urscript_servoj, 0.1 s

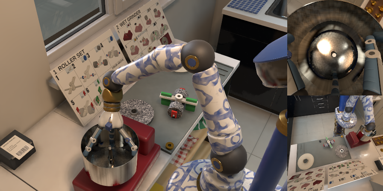R joints 20 25 27 107 21 64 -9, 439 130 1049, -23 48 -85, 97 10 -21, 142, tips 0 -102 129, 77 45 145, -85 50 139. Torso joints 587. Base. Camera -41 657 1961, 40 -62 -67, -84 -55 1
servoj([0.3517, 0.4402, 0.4633, 1.8673, 0.3722, 1.1120, -0.1555])
rq_move(0)
set_thumb([0.000, -0.102, 0.129])
set_index([0.077, 0.045, 0.145])
set_middle([-0.085, 0.050, 0.139])
set_torso([0.587])
set_base([0.000, 0.000, 0.0000])

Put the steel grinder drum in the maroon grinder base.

servoj([0.3531, 0.4429, 0.4613, 1.8747, 0.3712, 1.1011, -0.1624])
set_thumb([0.000, -0.133, 0.096])
set_index([0.104, 0.062, 0.112])
set_middle([-0.103, 0.063, 0.112])
set_base([0.000, 0.000, -0.0001])
